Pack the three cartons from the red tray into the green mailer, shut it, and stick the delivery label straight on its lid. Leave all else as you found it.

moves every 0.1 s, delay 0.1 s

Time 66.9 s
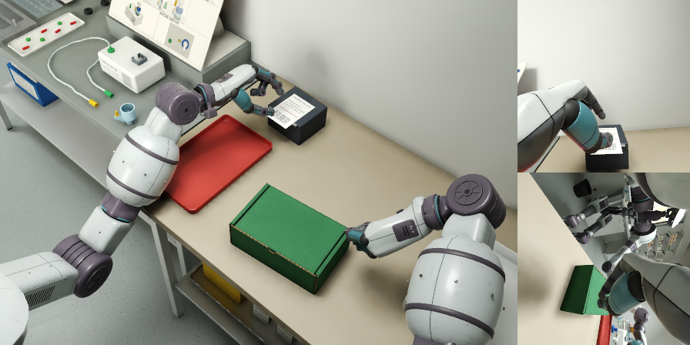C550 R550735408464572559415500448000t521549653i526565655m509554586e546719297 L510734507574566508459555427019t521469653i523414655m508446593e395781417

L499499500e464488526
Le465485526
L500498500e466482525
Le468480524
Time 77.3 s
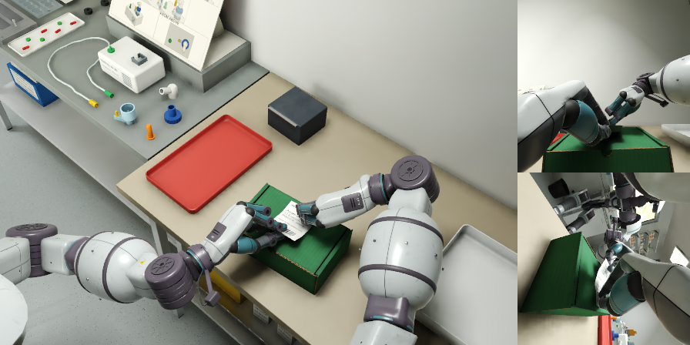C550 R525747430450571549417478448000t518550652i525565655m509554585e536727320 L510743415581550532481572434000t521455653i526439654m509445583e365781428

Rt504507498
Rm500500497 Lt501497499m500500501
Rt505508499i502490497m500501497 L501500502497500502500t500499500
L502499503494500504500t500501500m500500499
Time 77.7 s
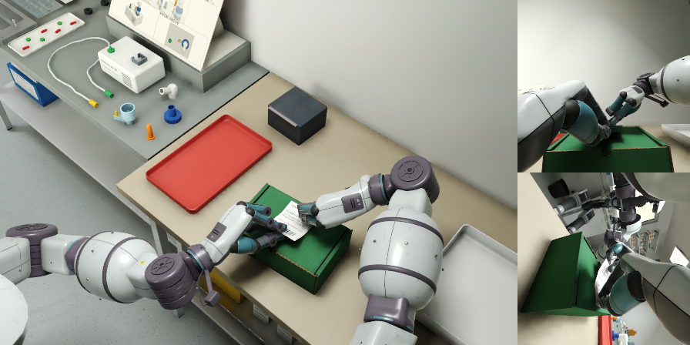C550 R525747430450571549417478448000t518551652i525565655m509555580e537727319 L510743415580551531481571432000t521455653i526439654m509445584e366780428

Rm500501498 L503498504493500505500m500500499
Rt504504499i501493498m500501499 L503499504492500506500i499497501
Rt504503499i500494498m500500502 L503498505491500507500t500500499e512491506
Rm500499504 L503498505490500507500t500502500i499494502e513490507
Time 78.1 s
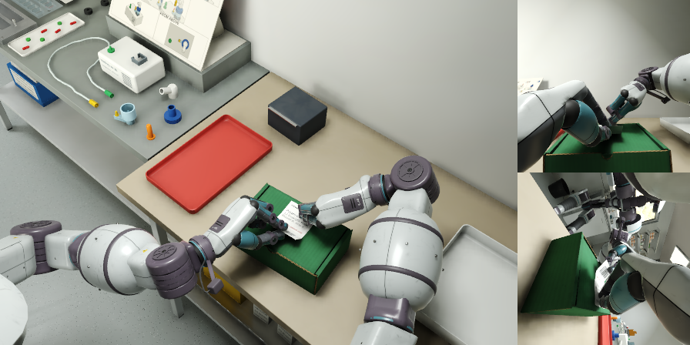C550 R526747430450571549417478448000t518551652i525565655m509556579e537727319 L511742416576560525476563426000t521457653i526439654m509445583e369779429

Rt505504499i501493498 L503499505490500507500t501507500i499490501m500501503e513491505
Rt505503499i501495498m500500503 L502500505489500508500t500510500i498488500m500501506e514492504
Rt505504499i501494498m500500502 L502500504489500508500t501509500i499489500m500500507e515491503
Ri501495498 L502500503489500508500t501507500m500500506e515492503
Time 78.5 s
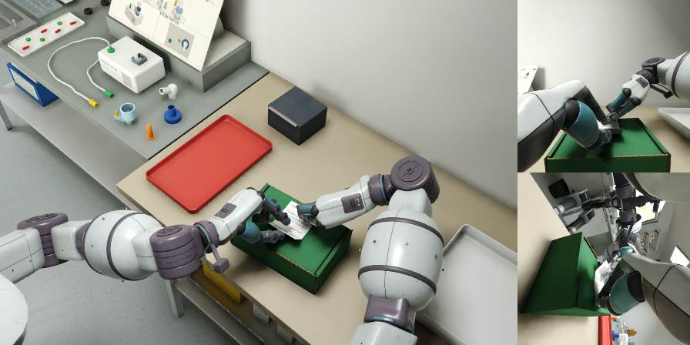C550 R525747430450571549417478448000t517551652i525564655m509555584e537727319 L512742418568572513469545416008t521465653i524428655m509446588e376774432

Rt505504500m500500501 L502500502490500508500i500497500m500500504
Rt505504500m500500501 L501501501491500507500
Rt505503500i500497499m500500502 L499500499494500504500t500500501m500500502
Rt505501500i500499500m500499503 L498500497497500502500t500499501
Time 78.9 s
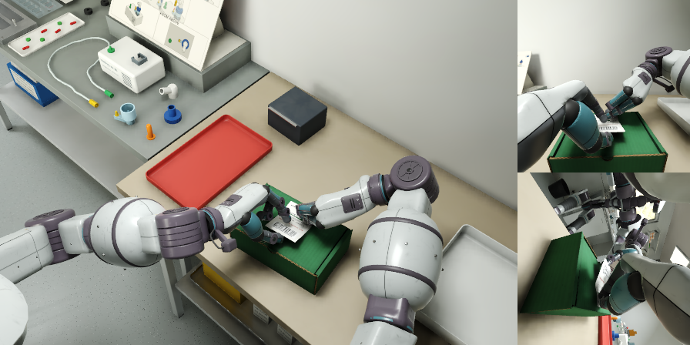C550 R525747430450571549417478448000t517551652i525563655m509555585e537727319 L512743417561579504465531412012t522468653i524425655m509446592e380772432

Rm500499504 L496499495t500499501
Rt505501500m500500504 L495499493
Rt505506499i501491497m500500499 L494498490502500499500
Rt505507499i502490497m500500496 L493497489504500497500t500501500e495501500
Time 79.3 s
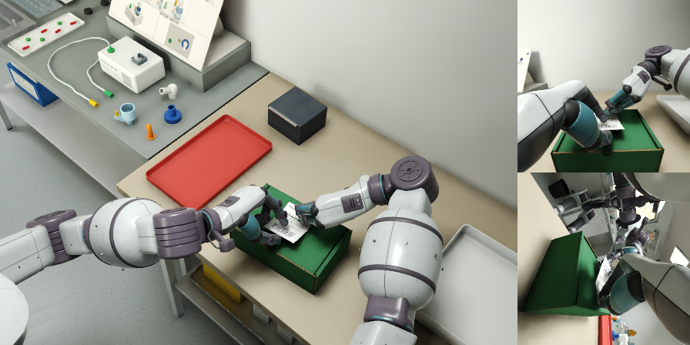C550 R525747430450571549418478448000t517551652i525566655m509554589e537727320 L509742414561579504465531412010t522466654i524425655m509446593e381773431

Rt505508498i502490497 L493498489505500497500t500498500
Ri502486495m500500496 L493499490505500497500t500497500
Rm500500496 L496499494t500496500
Rm500500496 Lt500497500
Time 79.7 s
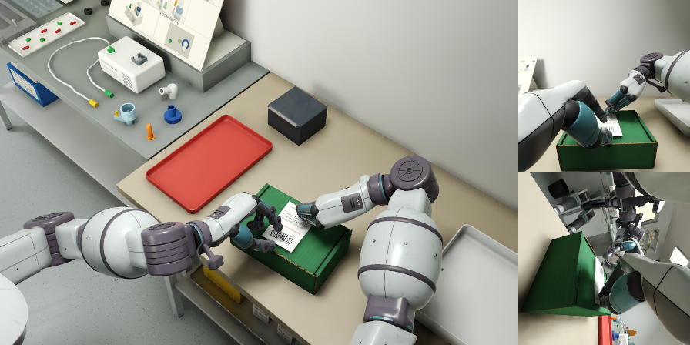C550 R525747430450571549418478448000t517551652i525565655m509554584e536727320 L507741411564576509467538414008t522464654i524425655m509446593e379774431

Rm500500497 Lt500497500
Rm500501498 Lt500497500
Rm500501498
Rm500501498
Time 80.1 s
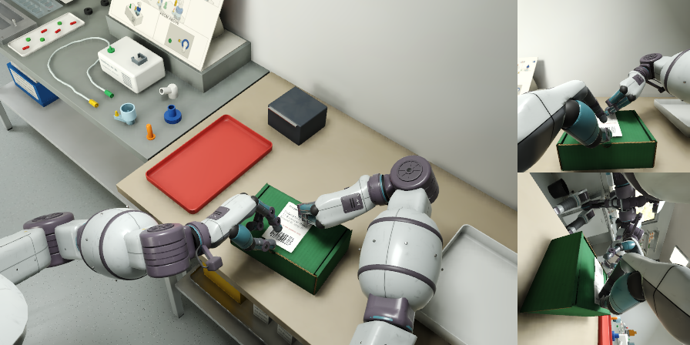C550 R525747430450571549418478448000t517551652i525564655m509555580e536727320 L507741411564576509467538414005t522460654i524425655m509446593e378774431

Rm500501499 L501502501
hold
L501502501
hold
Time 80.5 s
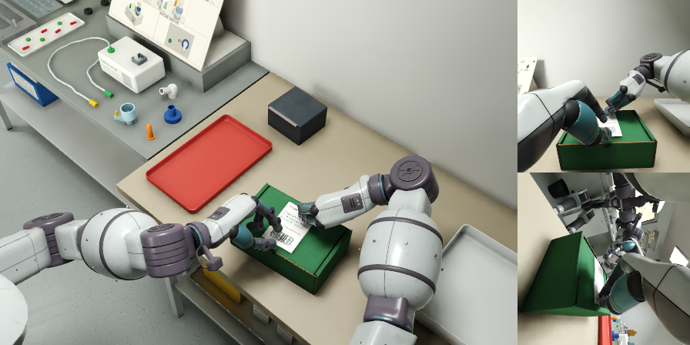C550 R525747430450571549418478448000t517551653i525564655m509556579e536727320 L507741411564576509467538414004t522460654i524425655m509446593e378774431

L501501501
hold
L496499502500503500500
L488496504500509500500
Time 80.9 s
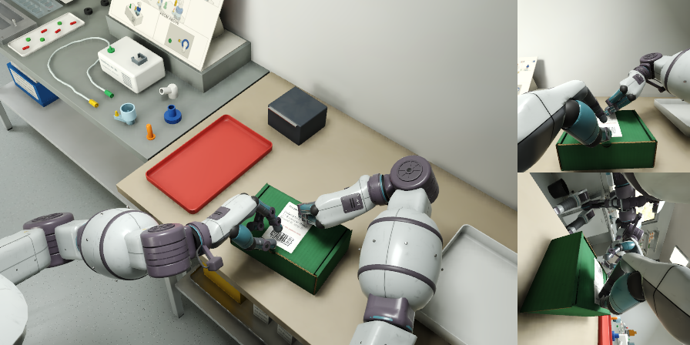C550 R525747430450571549418478448000t517551652i525565655m509556579e536727320 L506741411564576508465538414004t522460654i524425655m509446593e377774431

R499502500 L479491509500512500500t499502500i499497500e460488517
R496495500 L472485516500511500500t499506500i499494500e455482520
R492492495 L471480522500508500500t500509500i499491500e456480519
R488492486i501491497 L472480524499505500500t500511500i499490500e460480516
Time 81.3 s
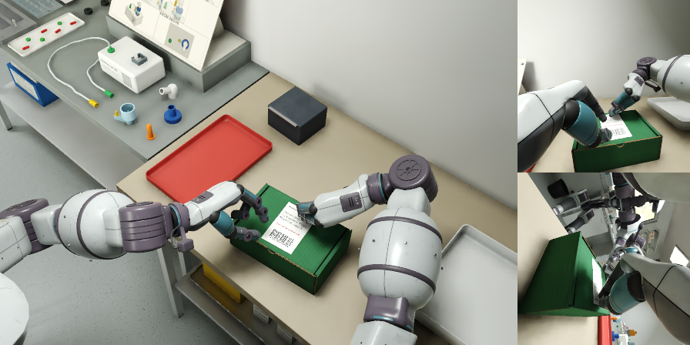C550 R524746430450571549417478448000t518550653i525563655m509556579e537727319 L497737415565576499454538420009t521463654i523421655m509446593e364770437

R487498482 L475480526t500511500i498489500e466481513
R489503483t504508498i501492498 L479480529500499500500t500511499i499489499e473483511
R493508489t504503499i501497499m500499503 L482481532500497500500t500511499i499489499e478483509
R497510495t504502500i500499500m500499506 L483482534500496500500e480484508
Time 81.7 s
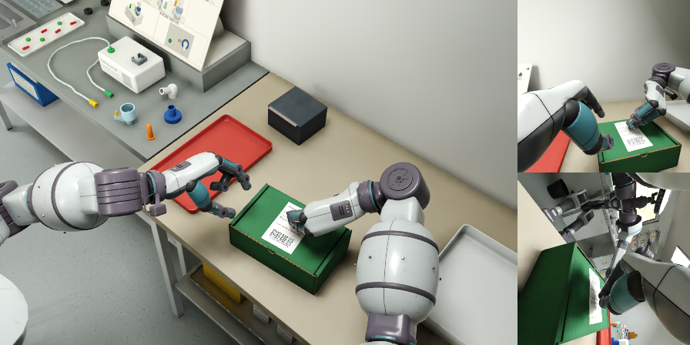C550 R519746423451572549417478448000t518550653i525563655m509556579e540730310 L486727429565576498453538420032t521478653i522406654m509446593e347760444

R499508499t504501500i500501500m500499508 L483481534500496500500t500504500e481484508
R500505500i499500500m500499507 L483481532500496500500e483484507
R498501498t505507498i501493498 L487485525500496500500
R495494494t505510497i502490496m500500498 L494494513
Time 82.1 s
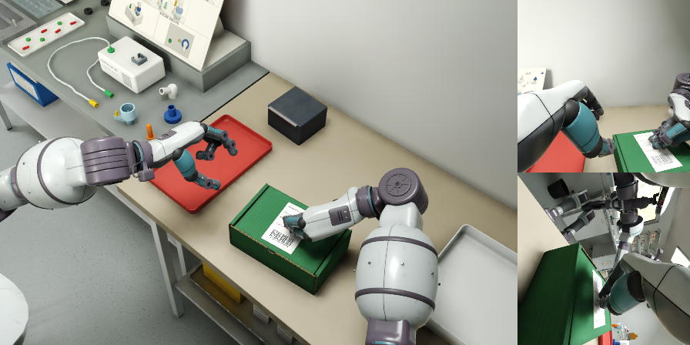C550 R518747422450571549417478448000t518550653i525565655m509554588e540731309 L479719443565576502458538418038t521482653i521402654m509446593e340753447

R492493488t505509498i502491497m500500496e505499487
R488496482t504509497i501491497e506502479
R488504482i501491497m500500496e504508480
R493510490m500500496e501508488
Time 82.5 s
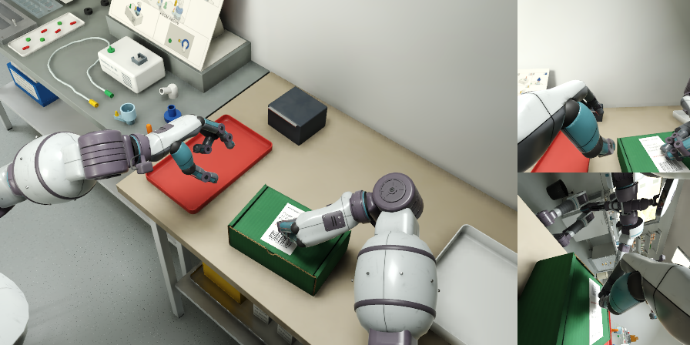C550 R514746416451572549417478448000t518550653i525564655m509554584e542733301 L479719443565576502458538418038t521482653i521402654m509446593e340753447

R498510497t504508498i502492497e500505496
Rt504506499i501494498m500501497
Rt504508498i501491497
Rm500502498
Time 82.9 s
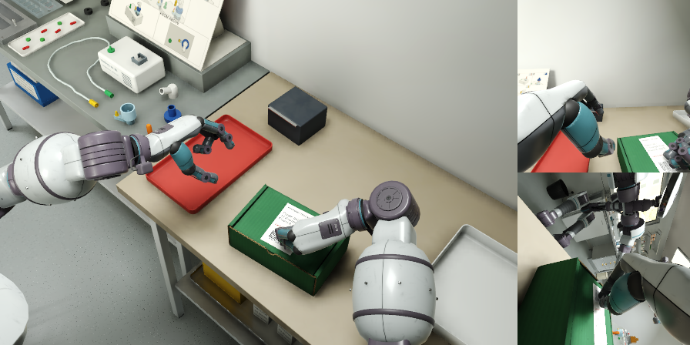C550 R513747415450571549417478448000t517551653i525564655m509555580e542734300 L479719443565576502458538417038t521482653i521402654m509446593e340753447

R499504501t505509498m500501499
Rt505508498
Rt505507498i501492497
Rt505505499i501494498m500499502
Rt505508498i501491497 L500500500
Rm500500501
hold
Rt505505499i501495498
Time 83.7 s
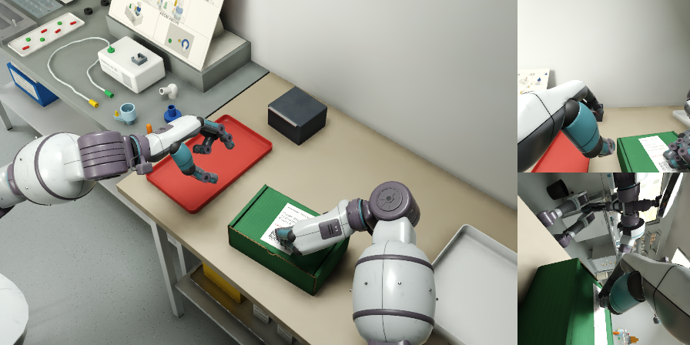C550 R513747415450571549417478448000t517551653i525564655m509555580e542734300 L479719443565576502458538417038t521482653i521402654m509446593e340753447

Rt505503499m500499503
Rt505507498i501492497
R500502502t505508498i501491497m500500502
R501491501t505500499i500499499m500500503
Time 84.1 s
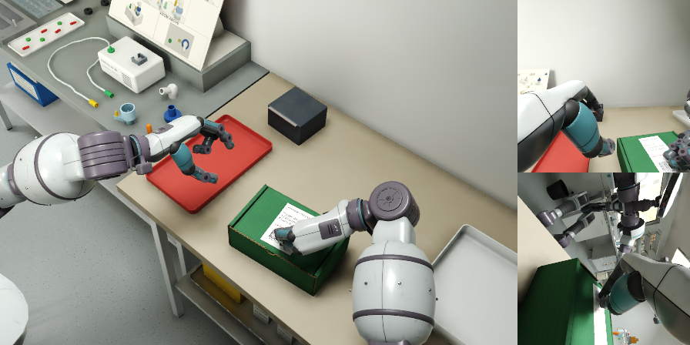C550 R513747415450571549417478448000t517551652i525564655m509555583e542734300 L479719443565576502458538417038t521482653i521402654m509446593e340753447

R504478499500501500500t504485501i498515501m500500507
R513473492502503499500t504479501i497523501m500499509e507486490
R524477484503505498500t502478501i497524500m499500507
R533482478504506497500t500486500m499500503 L500499499
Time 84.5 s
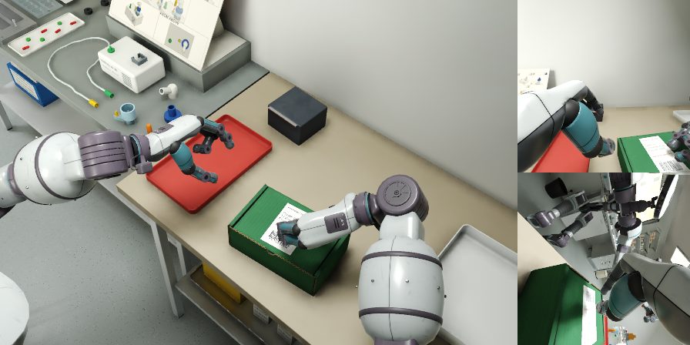C550 R519738412453571553415481451017t522532654i522585656m509554591e544729296 L479719443565576502458538417038t521482653i521402654m509446593e340753447

R538485476504507497500m500500502e509491469
R540486475504507497500m500500501e508490467
R539486475505507496500e507490469
R539486475505507496500e505492469
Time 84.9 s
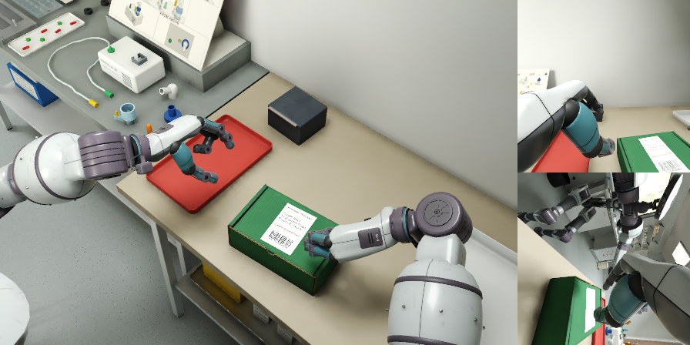C550 R536731401463569562410488459027t521525653i522591655m508554593e548725282 L479719443565576502458538417038t521482653i521402654m509446593e340753447

R539486474505508497500e505492471
R539487475504508497500e503492470
R539487475504507496500e502492473
R539486475505507496500e502491475
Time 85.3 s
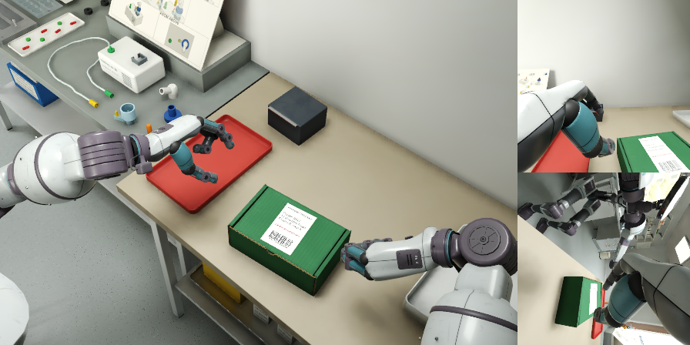C550 R551726392473567569405494468027t521525653i522591655m508554593e549723272 L479719443565576502458538417038t521482653i521402654m509446593e340753447

R536487477505507496500e501493477
R523491486e500495486
R508498495
hold
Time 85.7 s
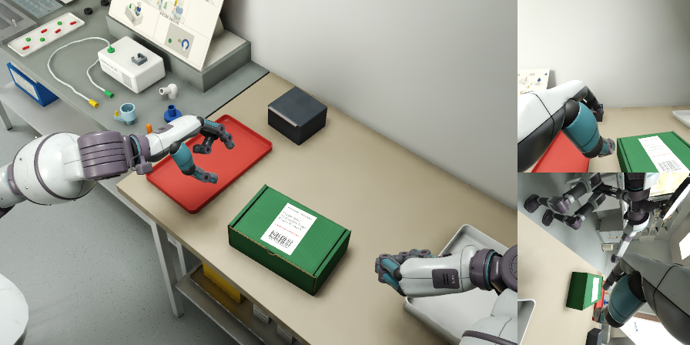C550 R564721384481564575403500475027t521525653i522591655m508554593e549720264 L479719443565576502458538418038t521482653i521402654m509446593e340753447

hold
hold
hold
hold
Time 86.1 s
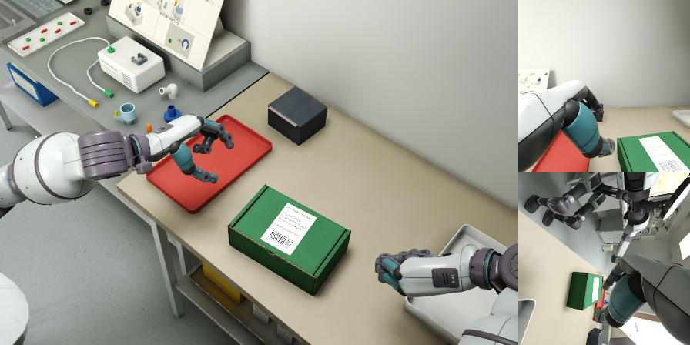C550 R564722384481564574403500475027t521525653i522591655m508554593e549720264 L479719443565576502458538417038t521482653i521402654m509446593e340753447

hold
hold
hold
hold
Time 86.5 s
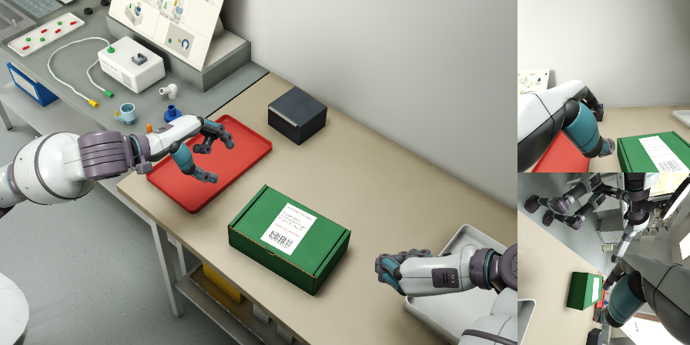C550 R564722384481564574403500475027t521525653i522591655m508554593e549720264 L479719443565576502458538417038t521482653i521402654m509446593e340753447

hold
hold
hold
hold
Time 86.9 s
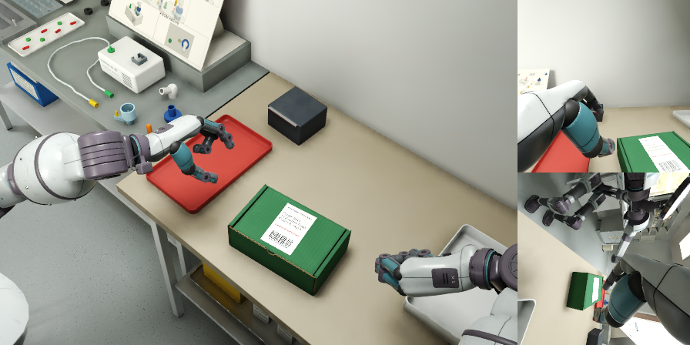C550 R564722384481564574403500475027t521525653i522591655m508554593e549720264 L479719443565576502458538417038t521482653i521402654m509446593e340753447

done
